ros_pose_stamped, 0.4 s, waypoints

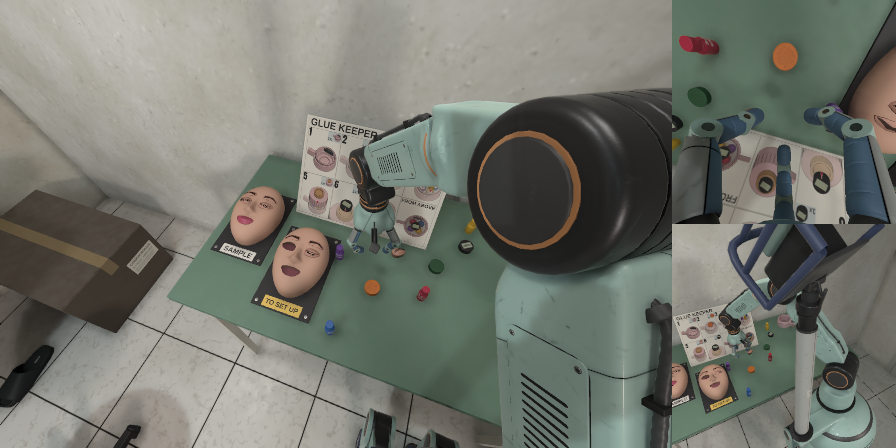R 420 261 107, -1 -10 -100, 27 96 -10, 53, tips 0 -34 147, 29 17 147, -30 17 147. Base. Camera 42 233 707, 55 18 -82, 31 -95 0
pose: {position: {x: 0.4196, y: 0.2607, z: 0.1067}, orientation: {x: 0.134, y: 0.990, z: -0.049, w: 0.003}}
gripper: {position: 0.0525}
thumb: {thumb_x: 0.0000, thumb_y: -0.0343, thumb_z: 0.1465}
index: {index_x: 0.0295, index_y: 0.0173, index_z: 0.1466}
middle: {middle_x: -0.0297, middle_y: 0.0171, middle_z: 0.1466}
base: {forward: 0.0000, left: 0.0000, turn_left: 0.000}

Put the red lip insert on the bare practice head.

pose: {position: {x: 0.4388, y: 0.1169, z: 0.1013}, orientation: {x: 0.182, y: 0.983, z: -0.040, w: 0.002}}
gripper: {position: 0.0530}
thumb: {thumb_x: 0.0000, thumb_y: -0.0338, thumb_z: 0.1465}
index: {index_x: 0.0299, index_y: 0.0172, index_z: 0.1465}
middle: {middle_x: -0.0299, middle_y: 0.0171, middle_z: 0.1465}
base: {forward: 0.0002, left: 0.0001, turn_left: 0.000}
